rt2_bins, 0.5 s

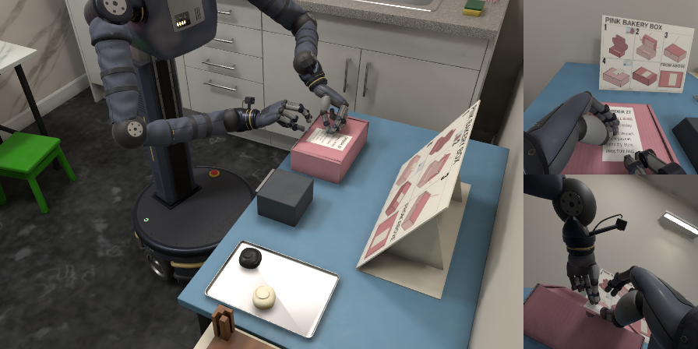R 525 55 108, 79 45 -42, 42 12 90, 28, tips 15 25 125, 24 68 126, 6 69 126, -10 40 66, -22 39 60. L 595 97 92, 33 -59 -74, -88 -47 -1, 0, tips 16 -41 124, 23 -50 125, 6 -48 124, -10 -41 60, -22 -40 55. Base. Camera 1228 -882 890, -53 56 -64, 75 67 -3

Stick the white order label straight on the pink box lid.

0 94 84 153 128 128 128 122 128 128 128 128 129 128 128 129 128 128 128 128 128 128 128 116 109 134 129 131 128 255 128 128 128 128 128 128 128 128 128 128 128 128 128 128 128 128 128 128
